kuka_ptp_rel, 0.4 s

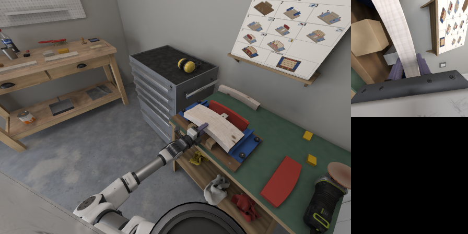R joints -98 58 115 115 138 -6 82, 761 64 91, 89 -46 1, -1 -1 100, 37. Torso joints 669. Base. Head 22 45. Camera 246 31 663, 66 27 -71, 37 -93 0

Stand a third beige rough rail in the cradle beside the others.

PTP_REL {A1 1.38, A2 -0.89, A3 -1.08, A4 -0.88, A5 -0.08, A6 0.70, A7 0.24}
GRIP(28.0)
